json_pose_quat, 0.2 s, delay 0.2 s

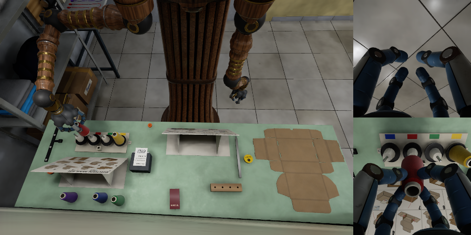R 416 -651 1024, 0 0 -100, 70 71 0, 34, tips 0 -25 178, 27 0 178, 0 28 177, -26 0 177. L -178 441 426, 0 0 -100, 0 -100 0, 30, tips 0 24 178, 25 0 179, 0 -25 179, -25 0 179. Base. Camera 840 -4 1975, -46 -7 -89, -6 100 -5
{"right": {"position": [0.416, -0.651, 1.024], "rotation": [0.001, -0.380, -0.925, -0.001], "gripper": 0.034, "thumb": [0.000, -0.025, 0.178], "index": [0.027, 0.000, 0.178], "middle": [0.000, 0.028, 0.177], "ring": [-0.026, 0.000, 0.177]}, "left": {"position": [-0.178, 0.441, 0.426], "rotation": [0.000, 1.000, 0.000, -0.001], "gripper": 0.030, "thumb": [0.000, 0.024, 0.178], "index": [0.025, 0.000, 0.179], "middle": [0.000, -0.025, 0.179], "ring": [-0.025, 0.000, 0.179]}, "base": [0.000, 0.000, 0.000]}

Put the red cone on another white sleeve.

{"right": {"position": [0.416, -0.651, 0.992], "gripper": 0.019, "thumb": [0.000, -0.007, 0.168], "index": [0.001, 0.001, 0.163], "middle": [0.000, 0.002, 0.163], "ring": [0.000, 0.000, 0.162]}, "left": {"position": [-0.178, 0.441, 0.425], "thumb": [0.000, 0.025, 0.178]}}
